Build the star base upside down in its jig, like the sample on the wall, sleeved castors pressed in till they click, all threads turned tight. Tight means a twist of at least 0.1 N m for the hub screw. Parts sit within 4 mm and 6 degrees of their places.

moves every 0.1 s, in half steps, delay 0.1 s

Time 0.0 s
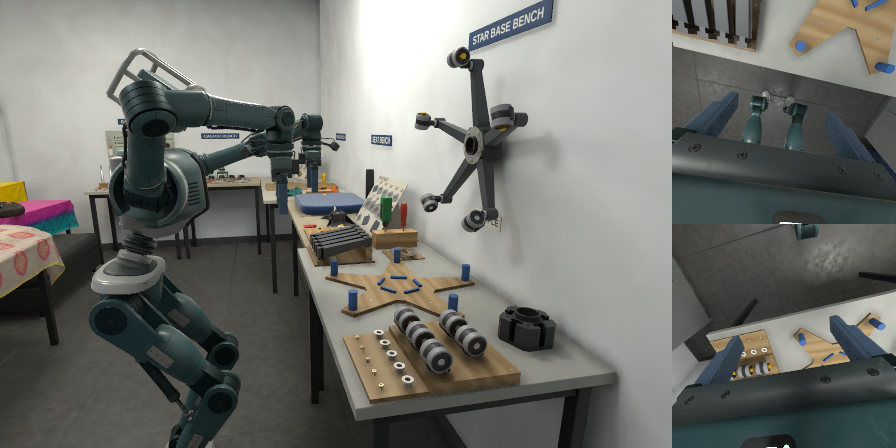C513 R464548495500600500481500598110e412490442 L478548583500600501519501402110e428512635

hold
B503499500
B511497500
B523493499
B535489499
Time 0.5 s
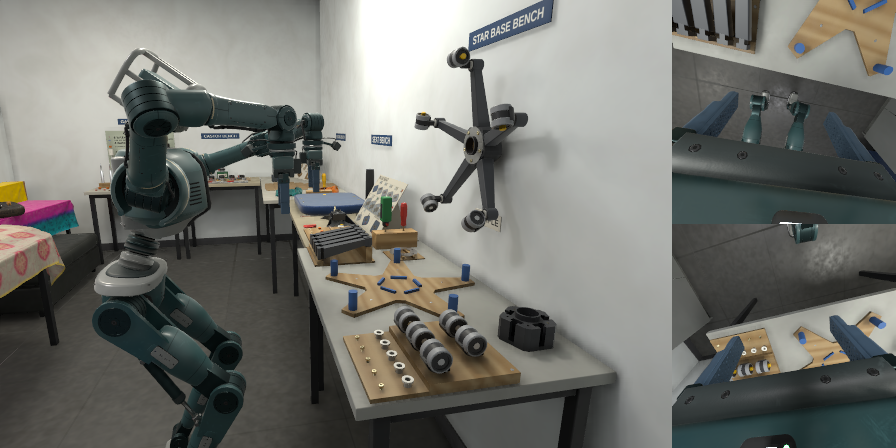C513 R467548495500600500481500598110e413490441 L480548583500600501519501402110e430512635

B545486499
B552484499
B558482498
B562481498
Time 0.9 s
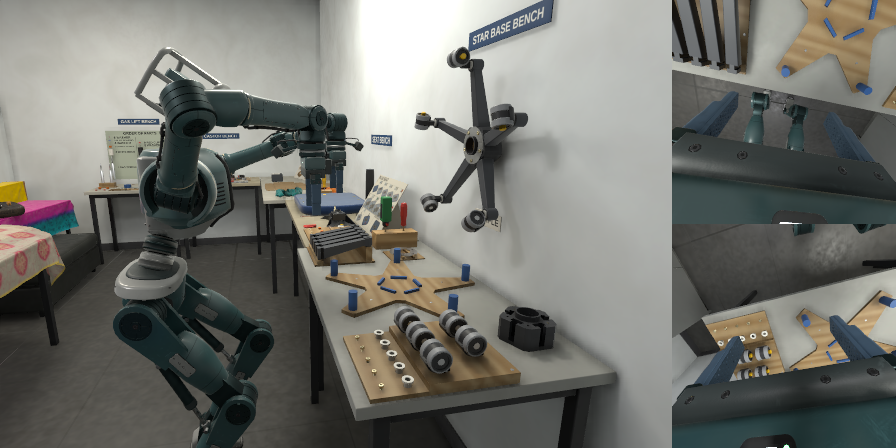C513 R487548492500600500481500598110e431490439 L501548580500600501518501402110e448512633

B564480498
B563481498
B562481498
B557483498
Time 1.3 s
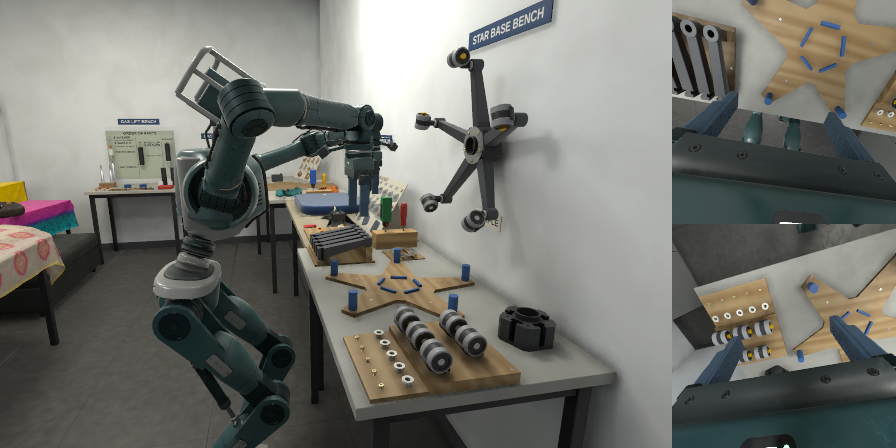C513 R515548488500600500482500598110e459490436 L530548576500600501518501402110e477512629

B550485499
B542487499
B532490499
B521494499
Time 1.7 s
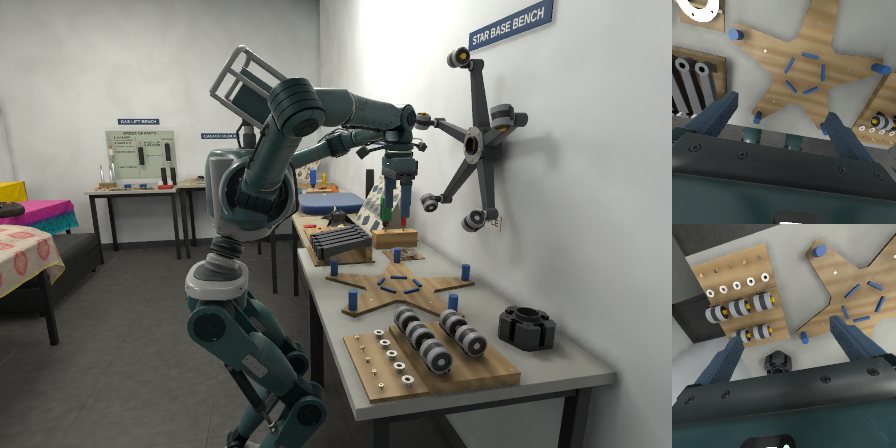C513 R537548485499600500482500598110e481490433 L552548573500600501517501402110e500512626

B509497500
hold
hold
hold
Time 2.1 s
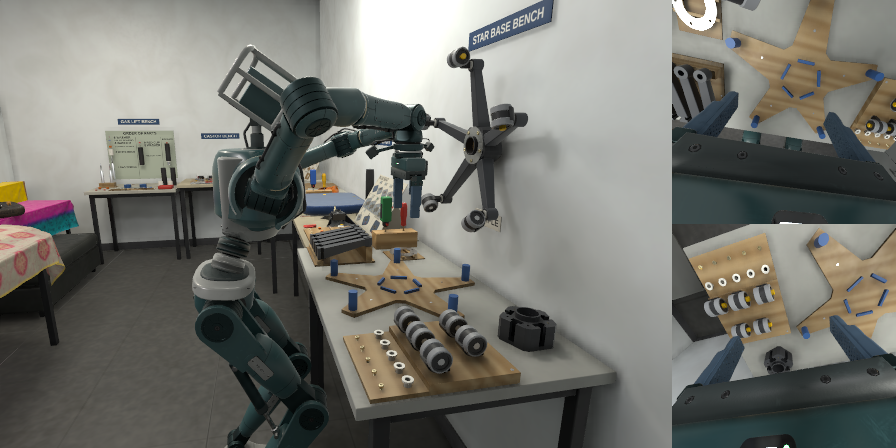C513 R540548484499600500482500598110e487490432 L555548573500600501517501402110e506512625

hold
hold
hold
hold
E507511
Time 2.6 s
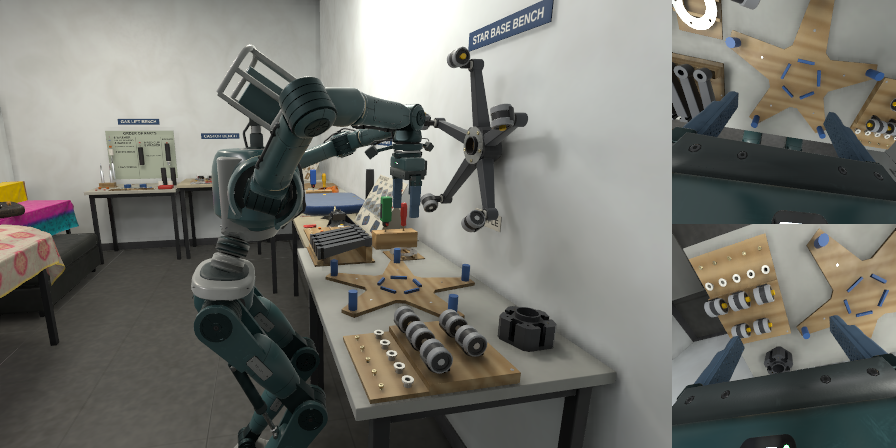C513 R540548484500600500482500598110e487490432 L555548573500600501517501402110e506512625

E518530
E527546
E525544
hold
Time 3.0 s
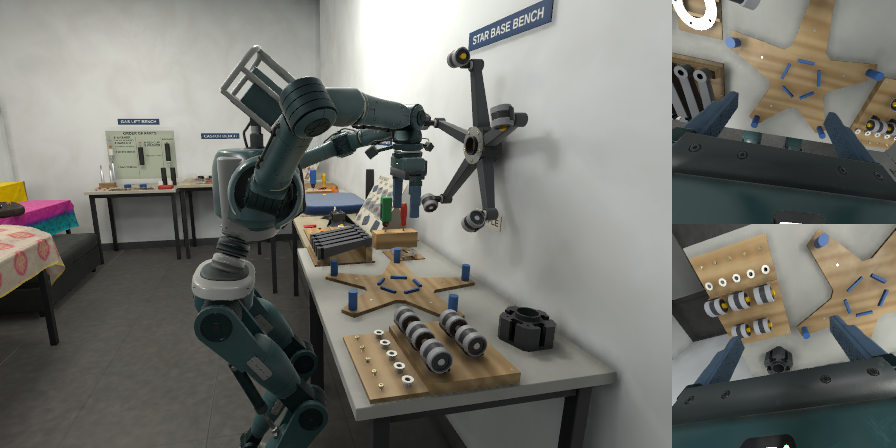C513 R540548484500600500482500598110e487490432 L555548573500600501517501402110e506512625

hold
hold
hold
hold
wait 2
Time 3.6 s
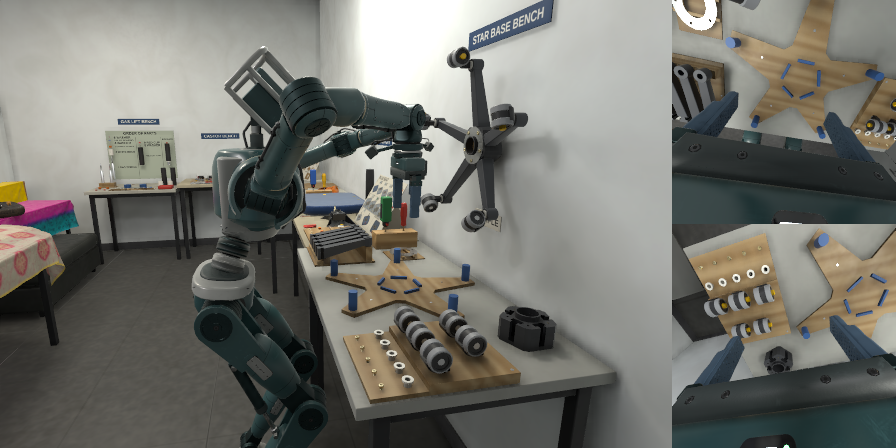C513 R540548484500600500482500598110e487490432 L555548573500600501517501402110e506512625

hold
R501498494500502500500
R504498487500504498500
R508496477503508496500
R510494467503510494500e478508484
R510494457503514494500e473508481
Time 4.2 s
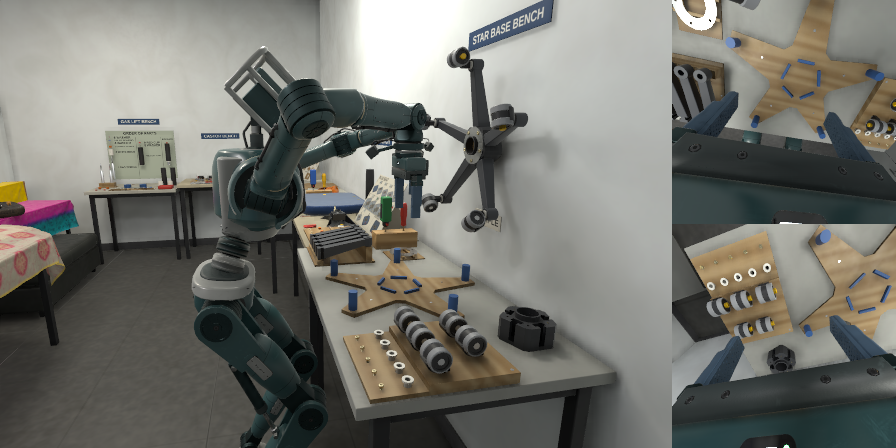C513 R541548482501600500485500599110e486491430 L555548573500600501517501402110e506512625

R509494449503516492500e470514476
R510496443505518493500e469522470
R511498435507520493500e467526470
R510502433507522493500e465532467
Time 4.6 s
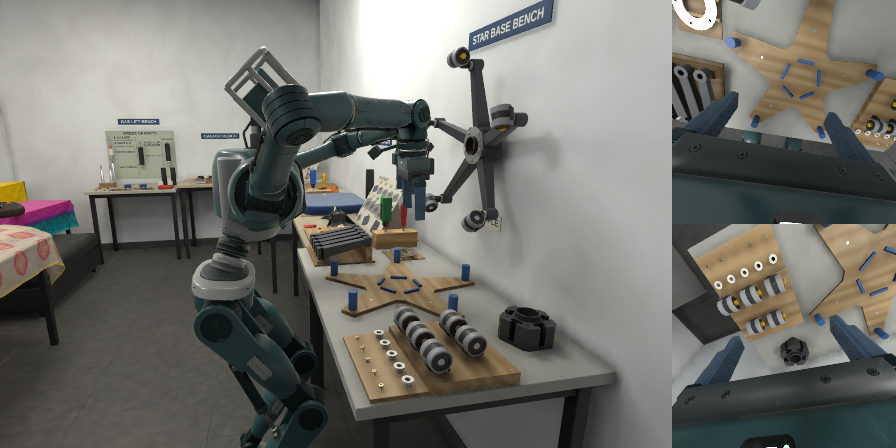C513 R543547471506600503497497600110e479494425 L555548573500600501517501402110e506512625

R508508430509522494500e465540467
R506516430511522494500e469546468
R506522432511522496500e469552468
R507530436513520496500e475558469
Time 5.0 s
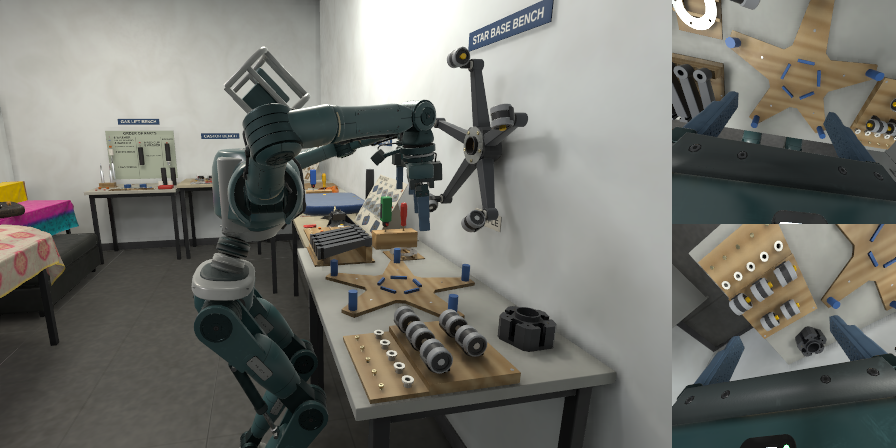C513 R545548457512599509512489599110e472503418 L555548573500600501517501402110e506512625

R507540446513518496500e482564473
R510548457513516498500e490568476
R513554470514512500500e501570482
R518558481514508502500e512570488
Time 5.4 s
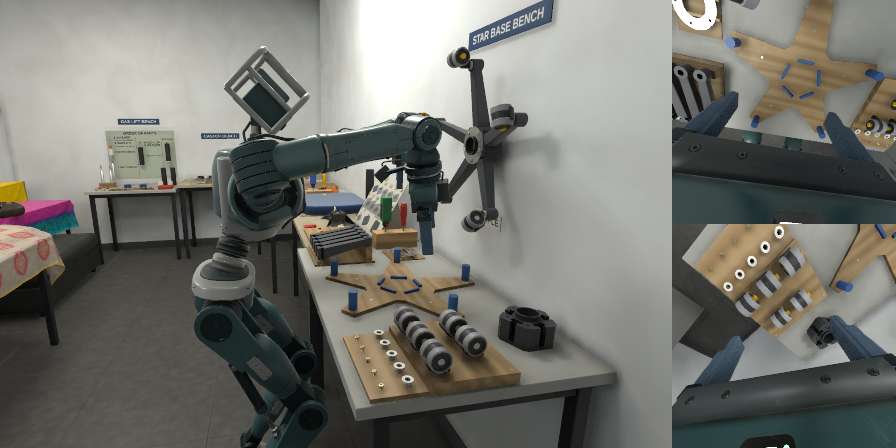C513 R547556445516597517525479594110e468516412 L555548573500600501517501402110e506512625

R521558496512506502500e522574492
R527558511510502502500e531568495
R534556526508496501500
R537554535504494503500
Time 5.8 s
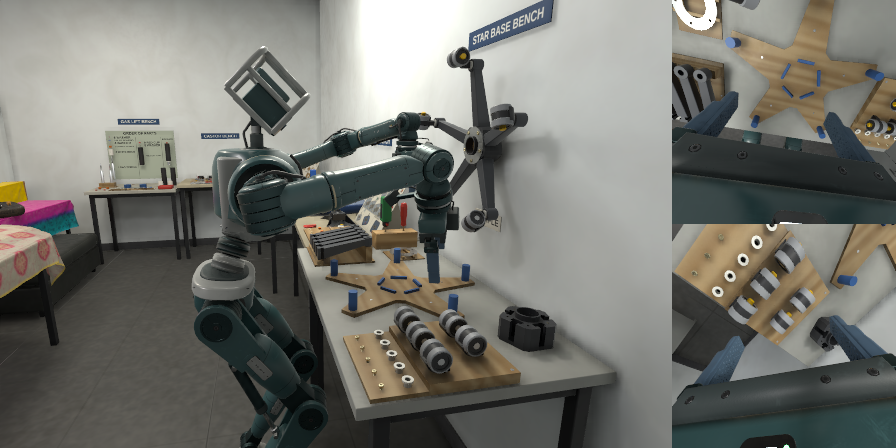C513 R551568444516595526529470591110e472531410 L555548573500600501517501402110e506512625

R539546543502492502500e554548516 Le500502500
R542536552498490502500e559534521
R545526559496486499500e565522526
R543520558492486499500e562512527
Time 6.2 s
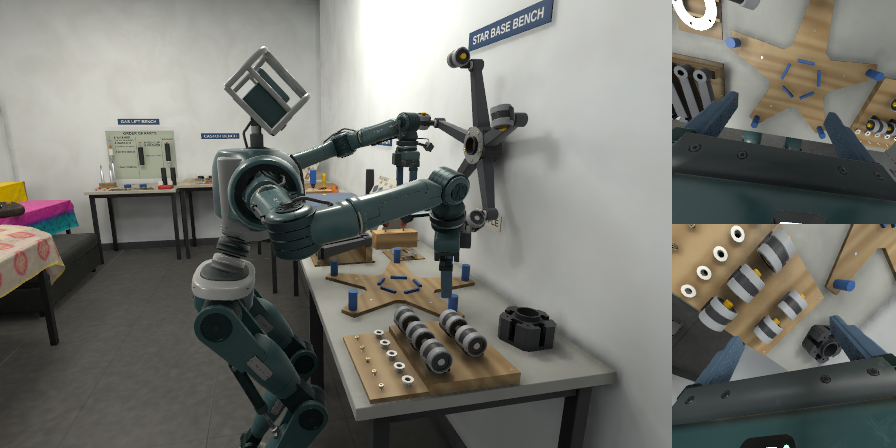C513 R560578453513595528525469592110e483542413 L555548573500600501517501402110e506512625

R541512556489486496500e560500529
R539504554487486496500e558494530
R538498551487486496500e555488532
R537492545485486493500e553484534
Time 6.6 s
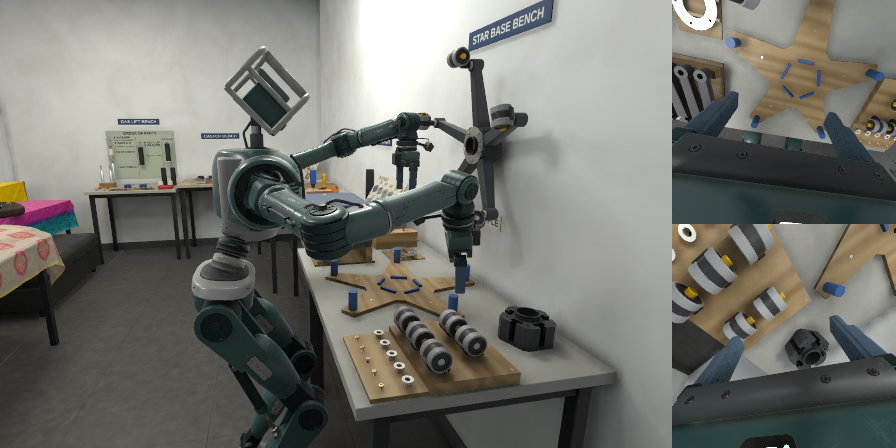C513 R568581465511597522514476596110e496543420 L555548573500600501517501402110e506512625

R534488538483488493500e543480530
R531486534483490493500e540478529
R527484529483490493500e534476526
R524482523485492493500e526476523 Le500502500
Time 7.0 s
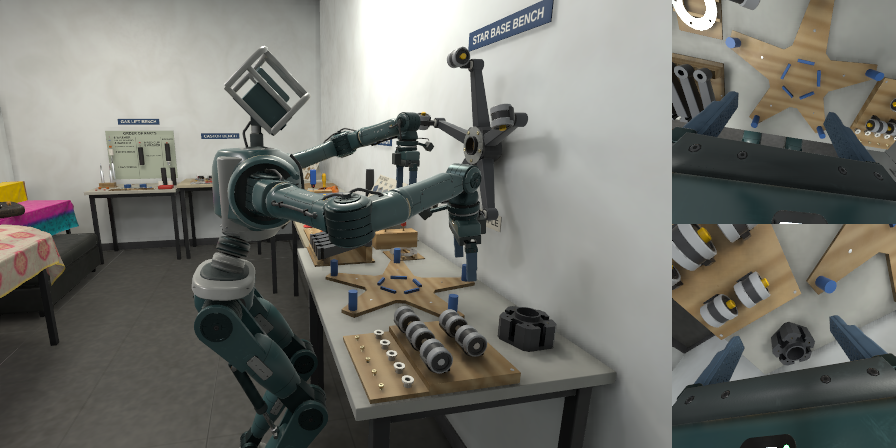C513 R576579473514598512504487599110e506539427 L555548573500600501517501402110e506512625

R519482518487494494500e521478520
R516484515489496494500e514480515
R512488510491496494500e512484512
R509492506493496495500e508486510
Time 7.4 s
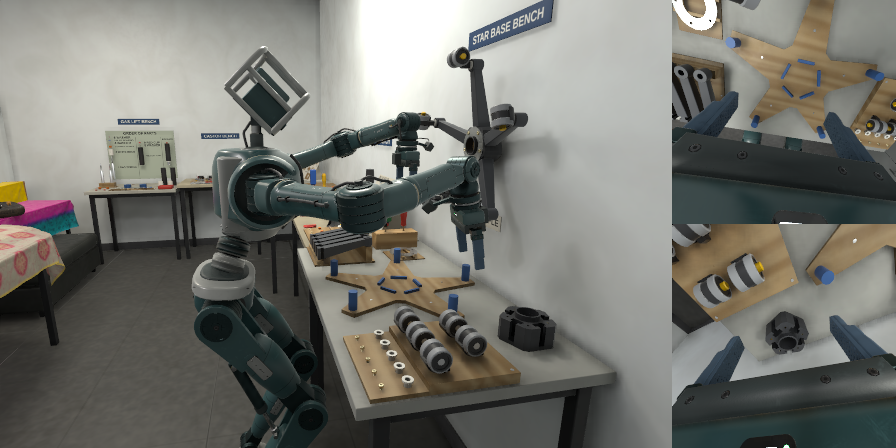C513 R580575478518598503499498600110e511534431 L555548573500600501517501402110e506512625

R506494503
R502496502498500500500
hold
hold
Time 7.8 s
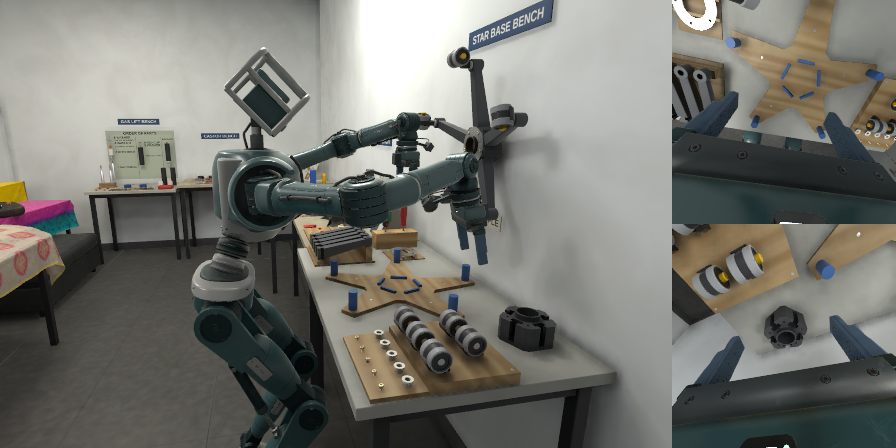C513 R581574478520598499497501600110e512532433 L555548573500600501517501402110e506513625

hold
R519512497500502498468 L489508516500500500460
R540526495501504494500 L475518538500500500460
R565542491502506490500 L458530564500500500460
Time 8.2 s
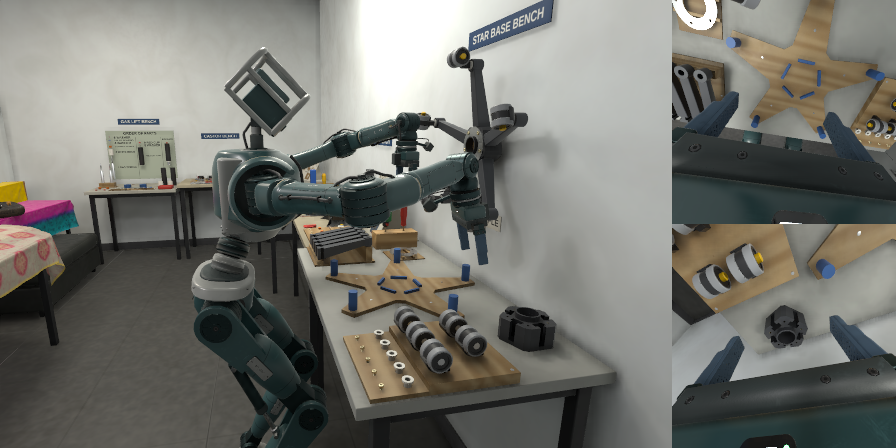C513 R583575478521598499498501600110e513532433 L554549574500600501517501402105e505513627

R586554487500508486500 L445540584500498500460
R600564485500510486500 L436546596500498500460e439526605
R600566487500510486500 L433548602500498500464e427526601
R585566489500508488500 L433548604e418532595
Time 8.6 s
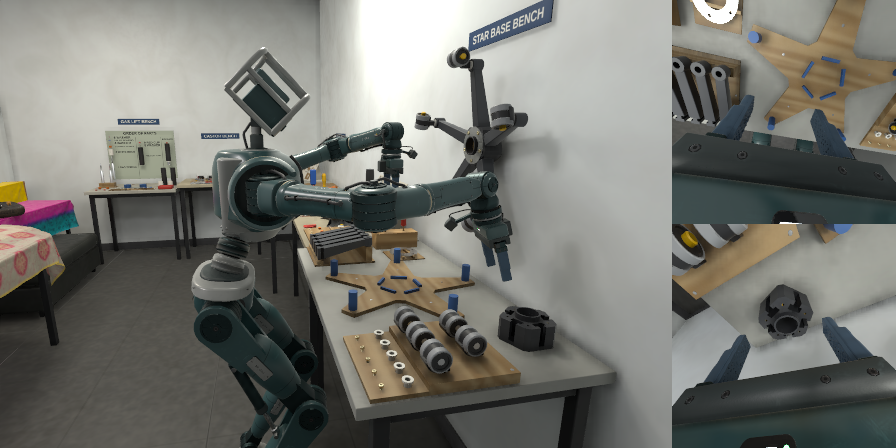C513 R600586476528596499504500600089e519536440 L543557590501600501518501402069e496518646

R566564491499504492500 L431550604e412538586
R548554494501502494500 L431548602e406534575
R531542497 L431548602e397534567
R514522498 L431546602e391528556
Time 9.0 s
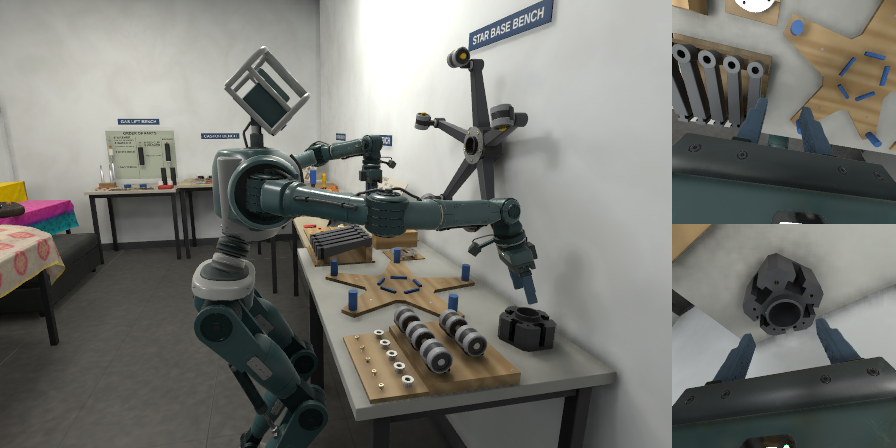C513 R614599474534594498508500600078e525542450 L529567612501600500519500402042e477525665

L431548604502498502500
L431548604
L431548604
L431548604
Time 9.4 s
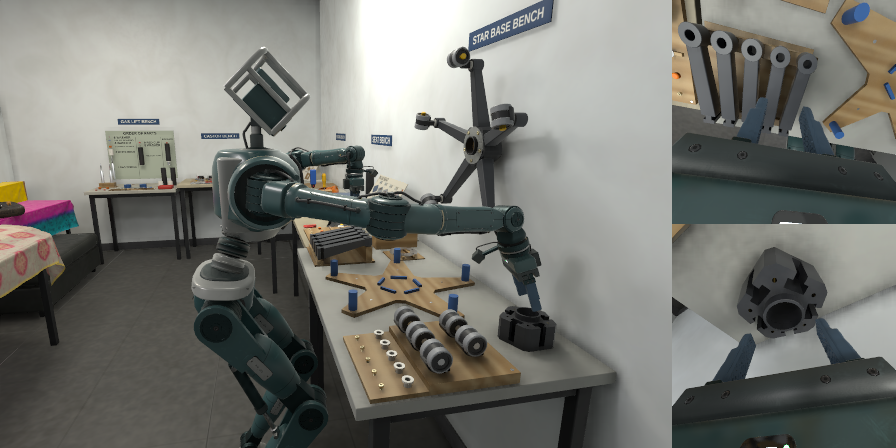C513 R616602474534594498508499600078e526544452 L514577633500600500519500402042e453532675

L431548602500498500500
L431550604
L431550602
L433552584
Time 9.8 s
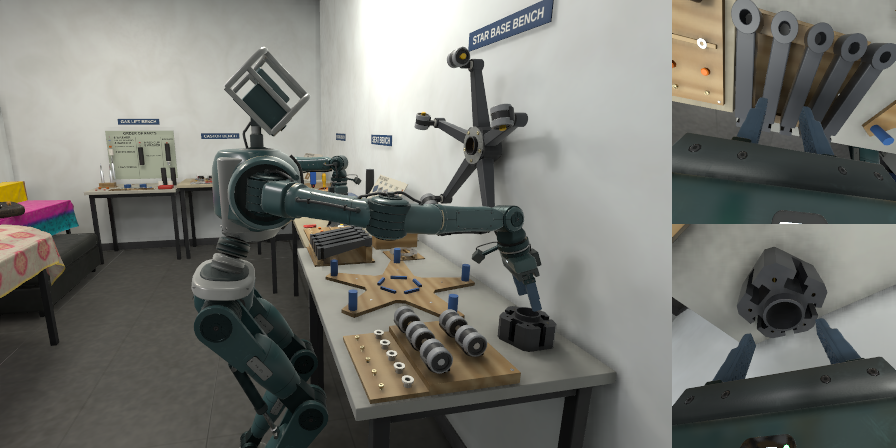C513 R616602474534594498508499600078e526544452 L498589657500600499520499402042e423537675

L438554562502500502500
L451552534
L468542509
L484524497
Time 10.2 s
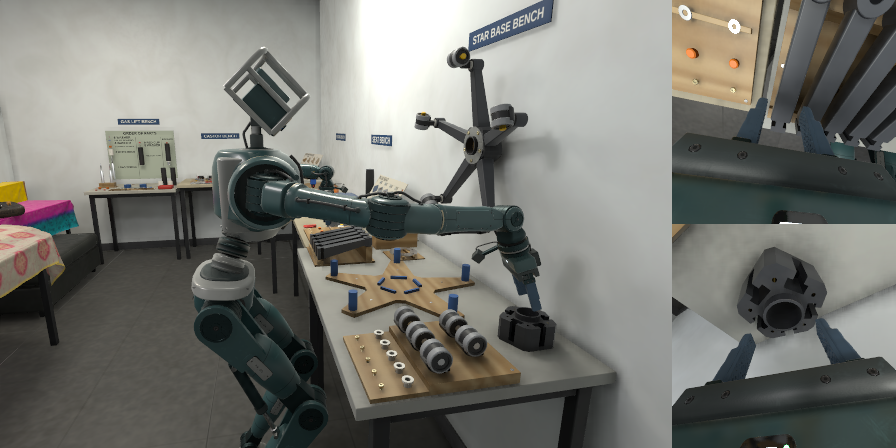C513 R616601474534594498508499600078e526544452 L487599668500600499520499402042e413537673

hold
L500500500
hold
R500502500
R502512502
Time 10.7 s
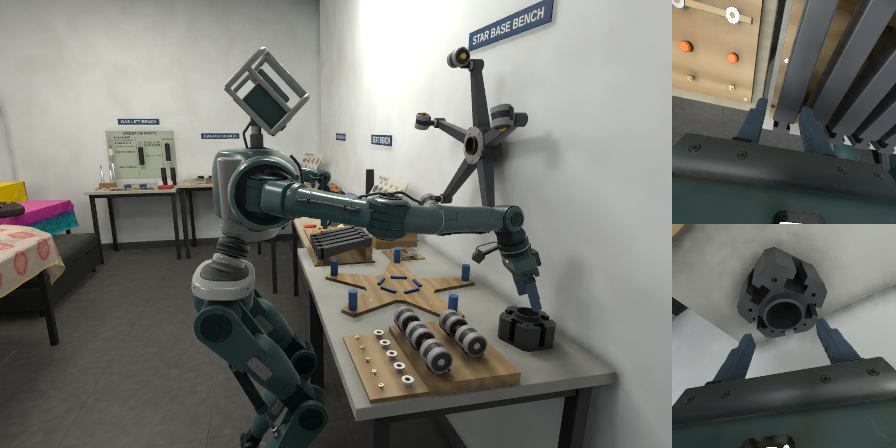C513 R616602474534594498508499600078e526544452 L485602668500600500520500402042e411537672

R503526505498500502500
R501534504
R500534502
R500528500
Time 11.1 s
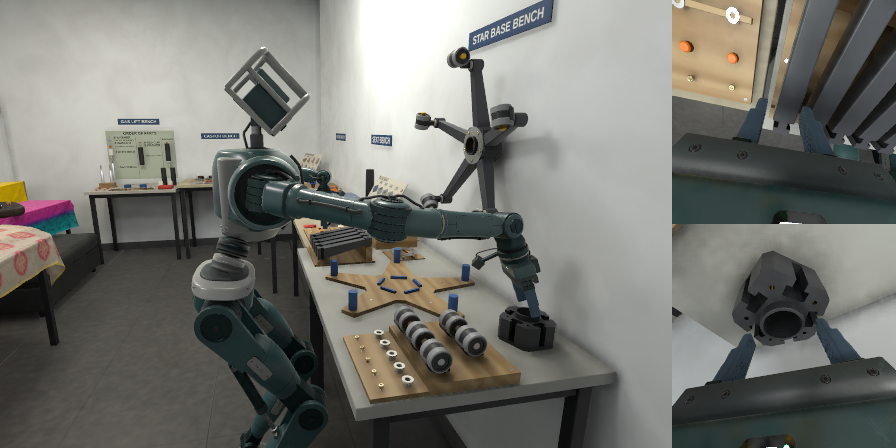C513 R617607474534594497508500600078e527546454 L485602668500600500520500402042e411537672

R502524500500500500460
R500516500500500500460
R500506500500500500460
R500500498500500500460
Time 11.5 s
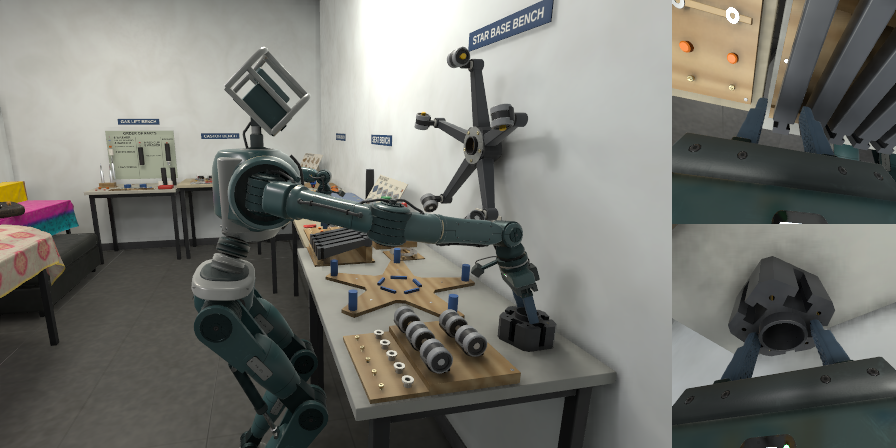C513 R617611475534594497508500600060e527548455 L485602668500600500520500402042e411537672

R500498500500500500460
R500498500500500500490
R500496500500500500490
R500486500500500500490
R500470500
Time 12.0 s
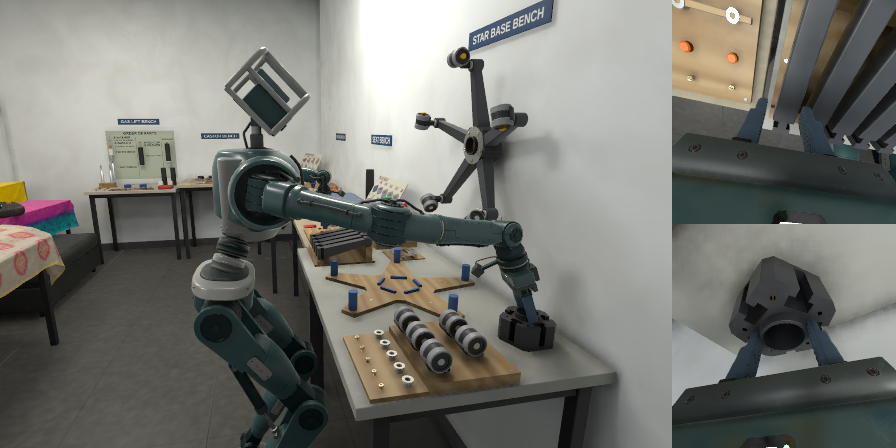C513 R617611474533594497508500600057e527548455 L485602668500600500520500402042e411537672

R500442500
R498418502
R488402508500498498500
R474404520
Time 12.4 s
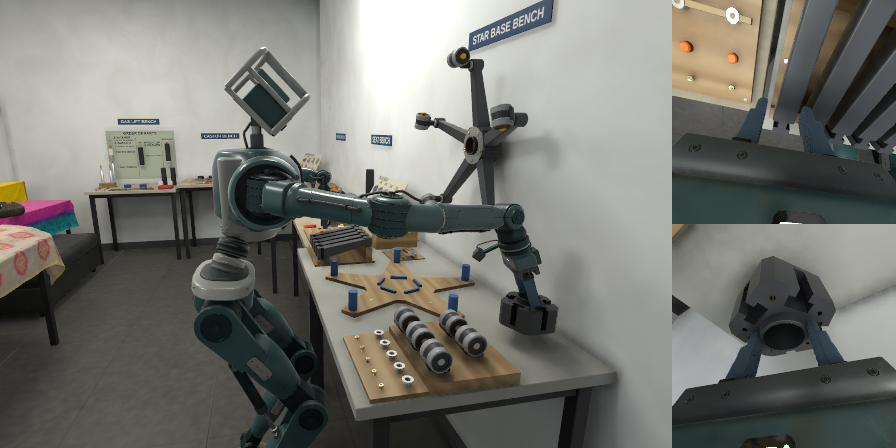C513 R616598475533594497508500600057e527543453 L485602668500600500520500402042e411537672

R444428541500494500500
R414458562500492500500
R395484575500490500500
R393492579502490500500
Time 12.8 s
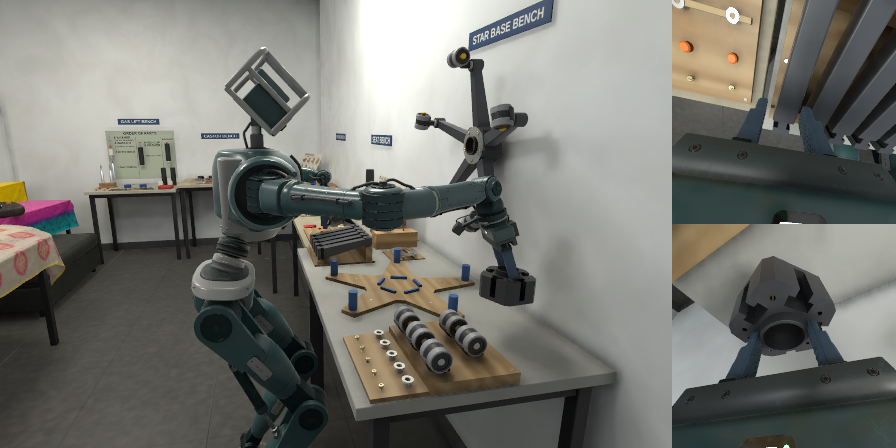C513 R603586484534594498503501600057e522537445 L485602668500600500520500402042e411537672

R392498581502490500500
R394500585502490500500
R401502592500490500500
R408504597500490500500
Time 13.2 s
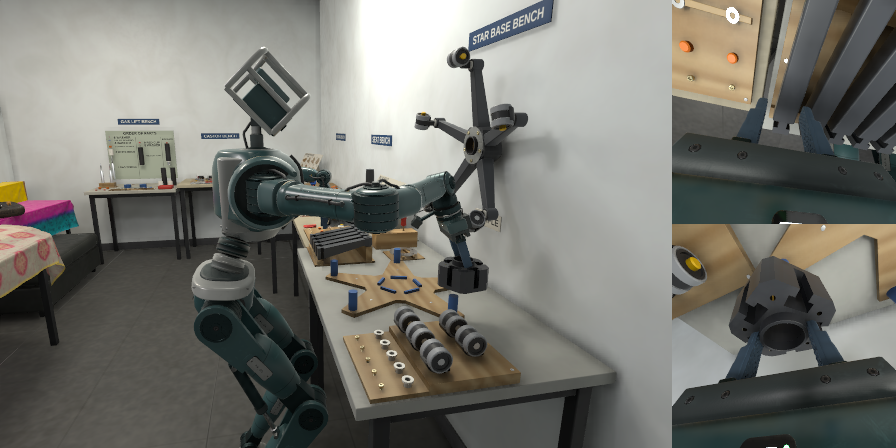C513 R580585501535594501496500600057e518536439 L485602668500600500520500402042e411537672

R416508607500490500500
R425510613502490502500
R435510618502488502500
R440512619502488500500e541500588
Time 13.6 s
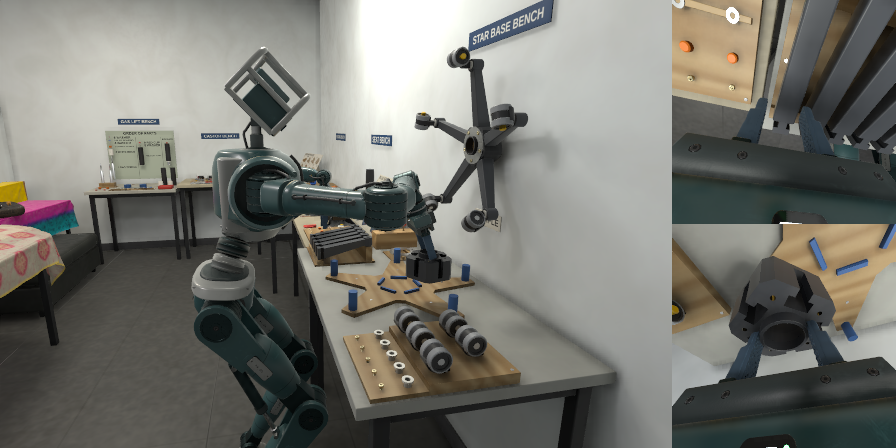C513 R563587524534594504489500599057e524537448 L485602668500600500520500402042e411537672

R444514620500490500500 Le498504500
R450518613500492500500
R462532587500492500500
R476546557502494498500
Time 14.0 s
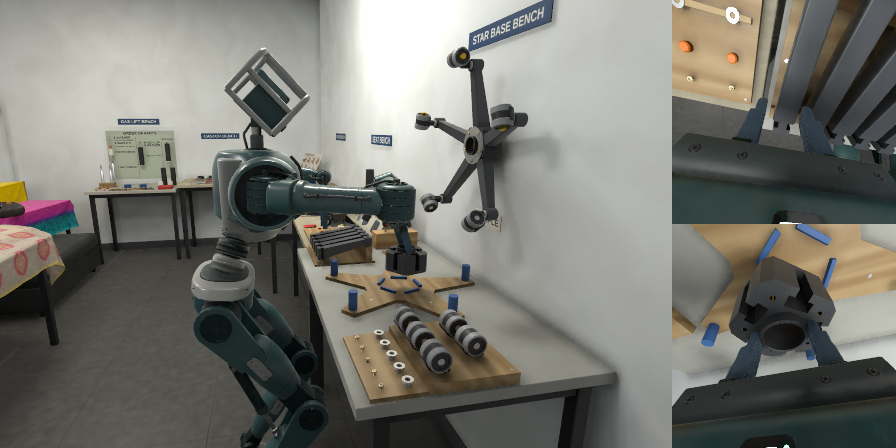C513 R552591548534594506482500598057e532539468 L485602668500600500520500402042e411537672

R487552526
R496546510
R500526500
hold
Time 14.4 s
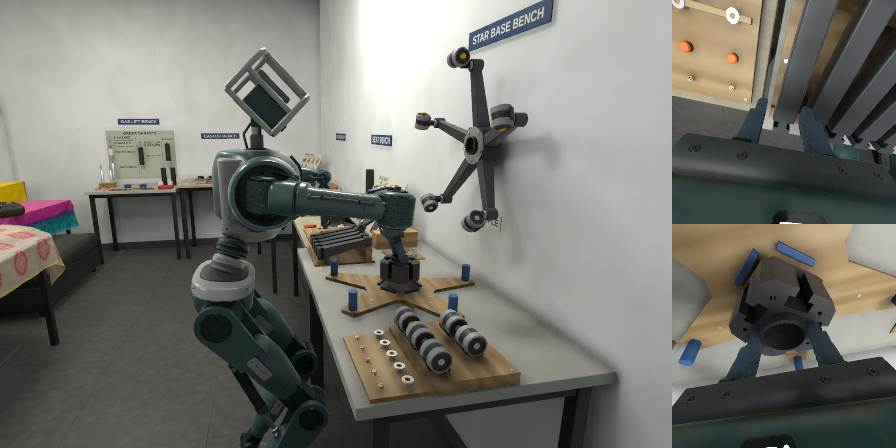C513 R550602554534594507480499598057e533544475 L485602668500600500520500402042e411537672

hold
hold
R500510500498500502500
R502522500
R500524502
